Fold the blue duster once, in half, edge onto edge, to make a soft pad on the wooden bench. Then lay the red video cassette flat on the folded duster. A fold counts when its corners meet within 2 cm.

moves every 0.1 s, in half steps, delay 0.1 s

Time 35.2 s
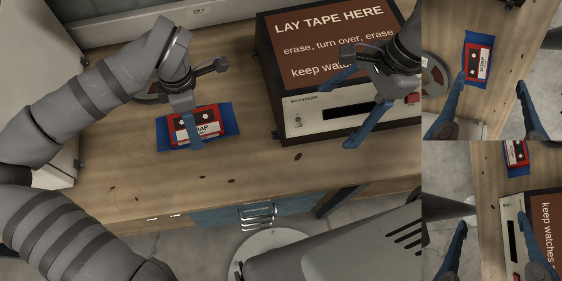C565 R550645327466594493480500598124e651610344 L471658336500600500522500402124e407599283

hold
hold
hold
hold
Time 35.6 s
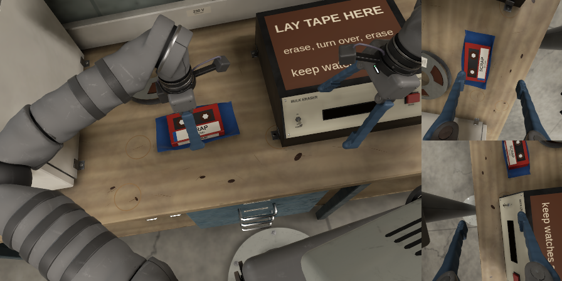C565 R550645327466594493480500598124e651610344 L471658336500600500521500402124e407599283

hold
hold
hold
hold
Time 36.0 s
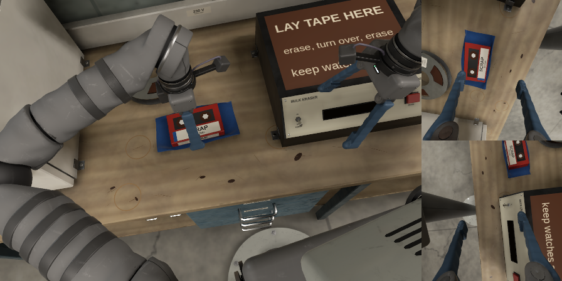C565 R550645327466594493480500598124e651610344 L471658336500600500521500402124e407599283

done
